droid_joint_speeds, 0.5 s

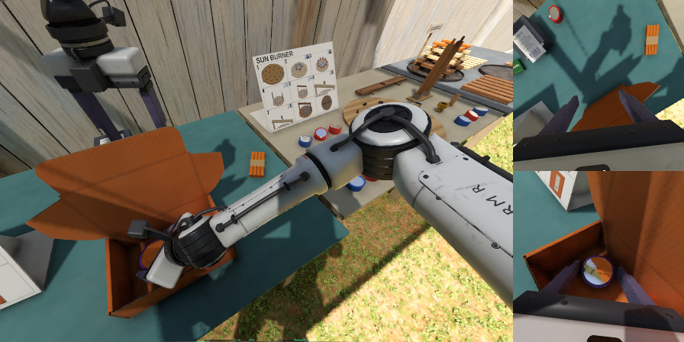R joints 87 -8 -115 102 40 -39 65, 310 247 28, 18 64 -74, 96 -26 0, 90. L joints 123 45 -111 92 112 -93 45, 482 254 251, 1 1 -100, 3 -100 0, 97. Torso joints 362. Base. Head 0 48. Camera 149 0 509, 67 0 -74, 0 -100 0

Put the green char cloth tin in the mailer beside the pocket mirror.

[0.47, 0.12, 0.22, 0.23, 0.56, 0.00, -0.17, 0.29, 0.01, 0.30, -0.31, 0.07, -0.61, 0.21, 0.53, 0.24, 0.001, 0.000, 0.000, 0.000, 0.00, 0.00]
